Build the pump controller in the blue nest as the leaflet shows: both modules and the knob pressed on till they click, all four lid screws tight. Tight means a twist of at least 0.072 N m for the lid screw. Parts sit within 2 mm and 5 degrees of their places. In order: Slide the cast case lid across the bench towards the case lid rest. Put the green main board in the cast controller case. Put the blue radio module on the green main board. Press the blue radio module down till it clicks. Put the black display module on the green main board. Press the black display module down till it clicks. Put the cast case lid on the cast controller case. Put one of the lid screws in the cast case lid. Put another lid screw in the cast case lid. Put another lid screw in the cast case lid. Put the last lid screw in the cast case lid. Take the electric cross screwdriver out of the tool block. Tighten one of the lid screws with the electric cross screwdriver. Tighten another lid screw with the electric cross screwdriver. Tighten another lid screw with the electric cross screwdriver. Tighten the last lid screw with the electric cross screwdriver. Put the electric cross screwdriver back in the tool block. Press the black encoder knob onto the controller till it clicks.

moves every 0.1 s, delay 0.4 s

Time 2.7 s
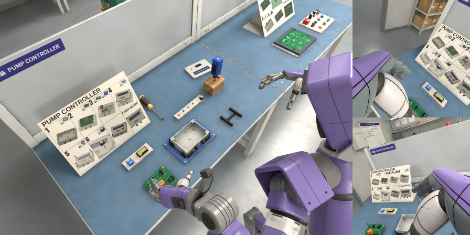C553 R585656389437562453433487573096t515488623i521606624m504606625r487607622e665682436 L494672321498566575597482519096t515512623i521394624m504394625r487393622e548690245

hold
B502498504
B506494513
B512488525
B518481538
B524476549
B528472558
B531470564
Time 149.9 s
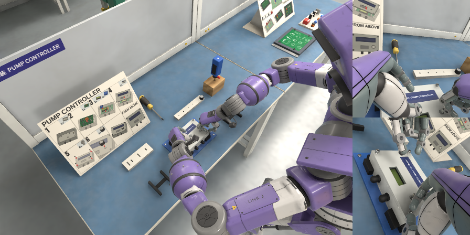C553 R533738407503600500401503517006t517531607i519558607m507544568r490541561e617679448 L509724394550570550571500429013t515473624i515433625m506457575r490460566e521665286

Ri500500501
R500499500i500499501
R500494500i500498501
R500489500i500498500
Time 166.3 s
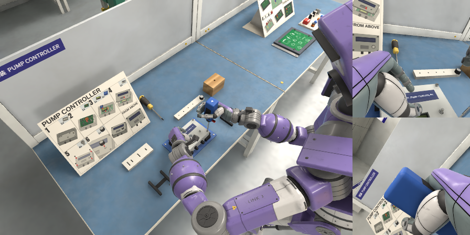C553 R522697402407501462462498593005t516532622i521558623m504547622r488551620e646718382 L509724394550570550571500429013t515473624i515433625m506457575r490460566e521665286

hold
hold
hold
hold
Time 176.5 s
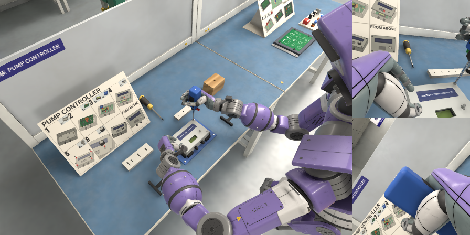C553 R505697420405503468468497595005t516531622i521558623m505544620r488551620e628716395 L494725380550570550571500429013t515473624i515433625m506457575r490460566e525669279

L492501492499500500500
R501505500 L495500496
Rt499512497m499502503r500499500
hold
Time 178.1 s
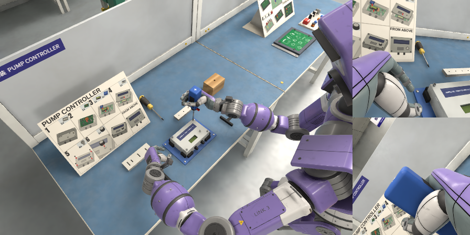C553 R505697420405503468468497595005t516532622i521558623m505546622r487551620e629715395 L485724371550571550571500429013t515473624i515433625m506457575r490460566e525668278

R500505500
hold
hold
hold
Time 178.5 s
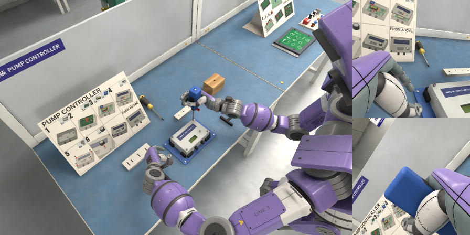C553 R505697420405503468468497595005t516532622i521558623m505546621r487551620e629715395 L485724371550571550571500429013t515473624i515433625m506457575r490460566e525668278

Rt498511498m500499499
hold
hold
hold
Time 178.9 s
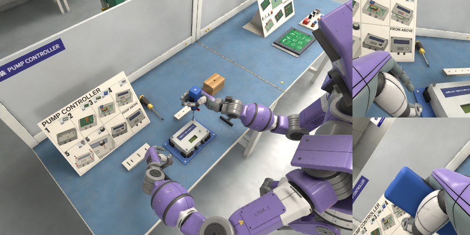C553 R505697420405503468468497595005t516532622i521558623m505546621r487551620e629715395 L485724371550571550571500429013t515473624i515433625m506457575r490460566e525668278

hold
R500505501
hold
hold
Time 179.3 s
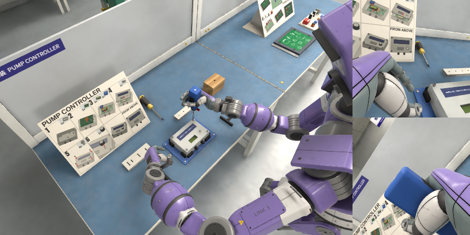C553 R505697420405503468468497595006t515531622i521558623m505545620r487551620e629715395 L485724371550571550571500429013t515473624i515433625m506457575r490460566e525668278

hold
R501505500
hold
hold
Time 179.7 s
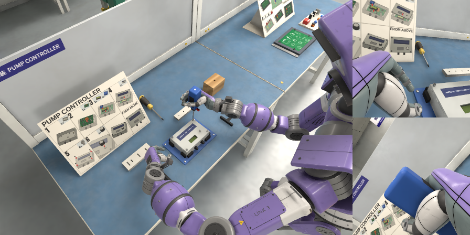C553 R505697420405503468468497595006t515531622i521558623m505545620r487551620e629715395 L485724371550571550571500429013t515473624i515433625m506457575r490460566e525668278

R500505501
hold
hold
hold
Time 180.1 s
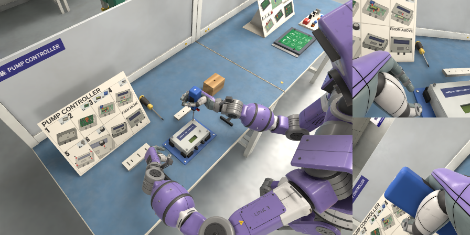C553 R505697420405503468468497595006t515531622i521558623m505545620r487551620e629715395 L485724371550571550571500429013t515473624i515433625m506457575r490460566e525668278

R500505500
hold
hold
hold
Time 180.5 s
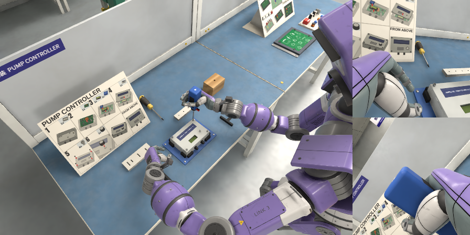C553 R505698420405503468468497595006t515531622i521558623m505545620r487551620e629715395 L485724371550571550571500429013t515473624i515433625m506457575r490460566e525668278

R500506501
Rt500512497r501498499
hold
hold
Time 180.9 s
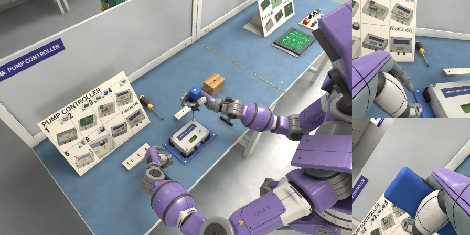C553 R505698420405503468468497595006t515531622i521558623m505545620r487551620e629715395 L485724371550571550571500429013t515473624i515433625m506457575r490460566e525668278

hold
hold
hold
hold
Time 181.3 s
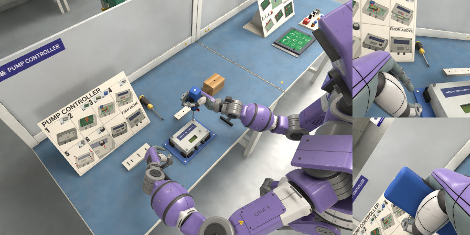C553 R505698420405503468468497595005t516532622i521558623m505545620r488551620e629715395 L485724371550571550571500429013t515473624i515433625m506457575r490460566e525668278

hold
hold
hold
hold
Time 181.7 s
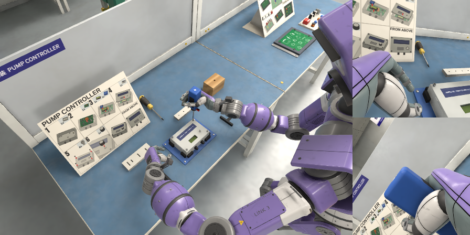C553 R505698420406503467467497594005t516532622i521559623m505545620r488551619e629715396 L485724371550571550571500429013t515473624i515433625m506457575r490460566e525668278

Rt499510498m500498499r500499500
hold
hold
hold
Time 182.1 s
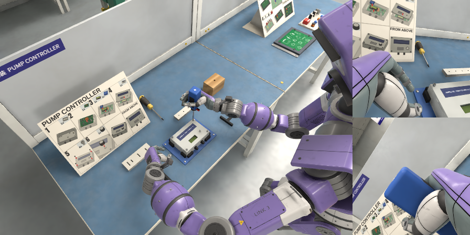C553 R505698419406503466466497594005t516532622i521559623m505544620r488551620e629715397 L485724371550571550571500429013t515473624i515433625m506457575r490460566e525668278

hold
Rm500501500
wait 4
R501504500499500500500
R501503500499498500500
R501503500500497501500
R501502499500496501500
R501501499499495500500
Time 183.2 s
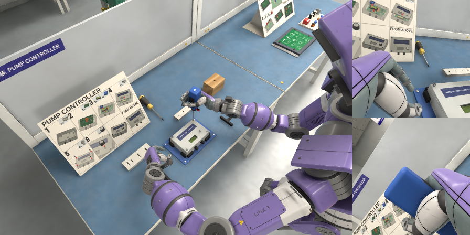C553 R505698419406503466466498594005t516532622i521559623m505545620r488552620e629715398 L485724371550571550571500429013t515473624i515433625m506457575r490460566e525668278

R501501499499494500500
R501500499500495500500
R500500499500496500500
hold
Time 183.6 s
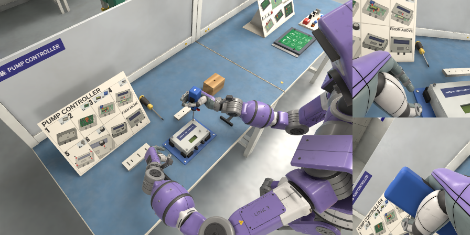C553 R505698419408503461461498592005t516532622i521559623m505545620r488552620e631714404 L485724371550571550571500429013t515473624i515433625m506457575r490460566e525668278

hold
R501498500
R501496500t501511498i500495499m500499500r500498499
R500494500
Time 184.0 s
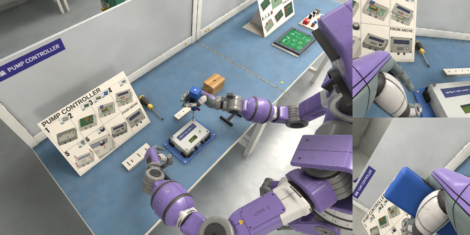C553 R506698418411502455455498589005t515531622i521559623m505545620r488552620e632713410 L485724371550571550571500429013t515473624i515433625m506457575r490460566e525668278

R500494500
R500494499
R500495499
R500496500500499500500
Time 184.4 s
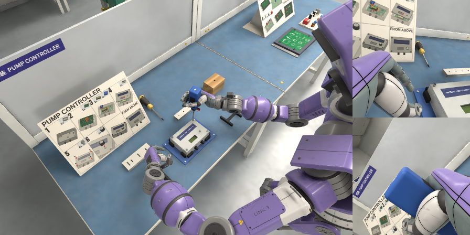C553 R506697418411502454454498589005t515531622i521558623m505544620r488551620e632713410 L485724371550571550571500429013t515473624i515433625m506457575r490460566e525668278

hold
hold
hold
R499494499
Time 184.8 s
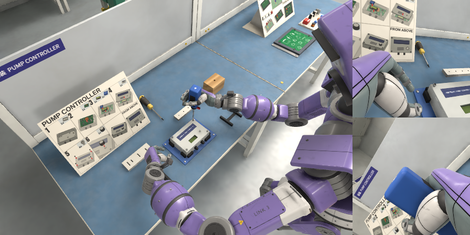C553 R506695418411502454454498589005t515531622i522558623m505544620r488551619e632713411 L485724371550571550571500429013t515473624i515433625m506457575r490460566e525668278

R497489496e495499503
R489490489e488499497
R481495481t502512497r500499500e480499487
R472497472501499499500
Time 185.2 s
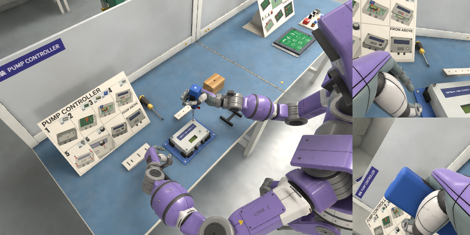C553 R506694418411502454454498589005t515531622i522558623m505544620r488551619e631712412 L485724371550571550571500429013t515473624i515433625m506457575r490460566e525668278

R468499468
R467500467500499499500e469494477
R467500466e469490484
R472500471500499500500e474489489
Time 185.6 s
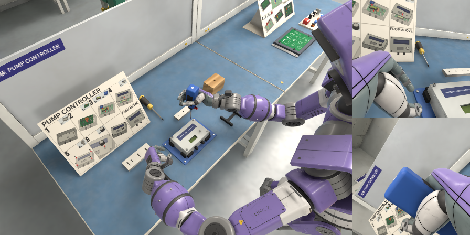C553 R500691412412502453453498588005t516531622i522558623m505544620r488551620e623712407 L485724371550571550571500429013t515473624i515433625m506457575r490460566e525668278

R478500478e480491491
R487505487e488494494
R494507494e495498497
R498505498501500499500
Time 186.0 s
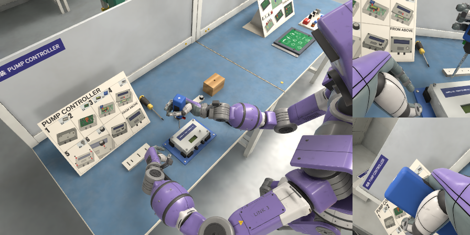C553 R485691397412502452452498588004t516532622i522558623m505544620r488551620e610708398 L485724371550571550571500429013t515473624i515433625m506457575r490460566e525668278

hold
hold
hold
R501503500500500499500
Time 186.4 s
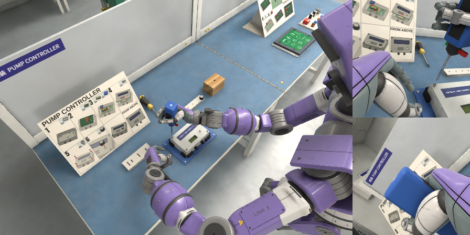C553 R480693392413502451451498587004t516532622i522558623m505544620r488551620e607707396 L485725371550571550571500429013t515473624i515433625m506457575r490460566e525668278

R501505500500501499500
R501506501e501500500
R501504500e501500504
R500503500e500500505
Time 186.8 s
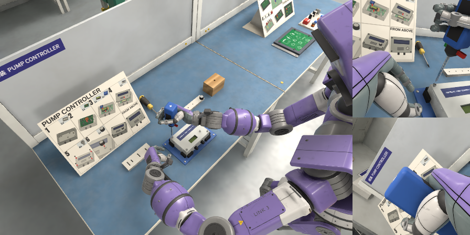C553 R480694392413502451451498587004t516532622i522558623m505544620r488551620e607707396 L485724371550571550571500429013t515473624i515433625m506457575r490460566e525668278

R500503500500500499500e500500504
R500502500e500499504
R500503500e500499503 L500500500
R500505500e500500503
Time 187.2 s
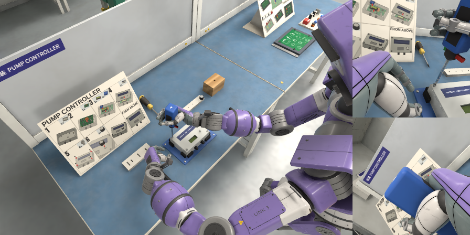C553 R480696392412502452452498588004t516532622i522558623m505544620r488551620e608707396 L485725371550571550571500429013t515473624i515433625m506457575r490460566e525668278

R500505500e501500503
Rt500510498r501498499e501500501
hold
hold
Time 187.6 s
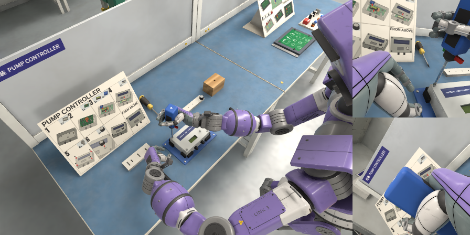C553 R480697392412503452452498588004t516532622i522558623m505544620r488551620e607707397 L485725371550571550571500429013t515473624i515433625m506457575r490460566e525668278

hold
hold
hold
hold
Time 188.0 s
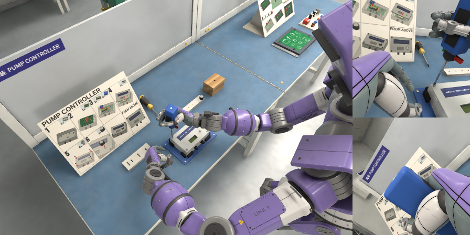C553 R480697392412504452452497588005t517531622i522558623m505544620r488551619e607706398 L485725371550571550571500429013t515473624i515433625m506457575r490460566e525668278

hold
Rt499511498r500499500
Re501501498
Re501501499
